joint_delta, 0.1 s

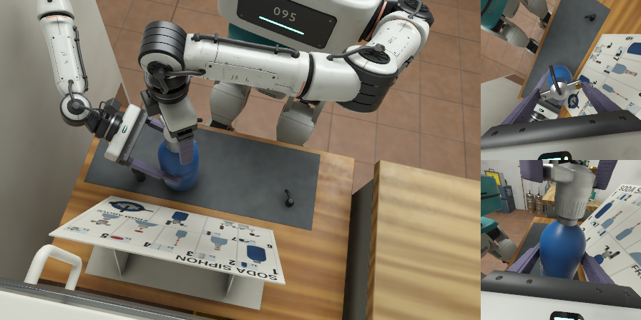R joints 75 60 -97 95 -24 54 -97, 433 -104 106, -8 92 -38, 100 9 0, 92. L joints 114 -10 -92 61 114 -96 28, 436 -112 251, 0 0 -100, 69 72 0, 108. Torso joints 306. Base. Camera 719 73 931, -38 -6 -92, -37 92 10

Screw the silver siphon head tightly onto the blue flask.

R499500501498502503499494 L482500525499473485250490 B500500500
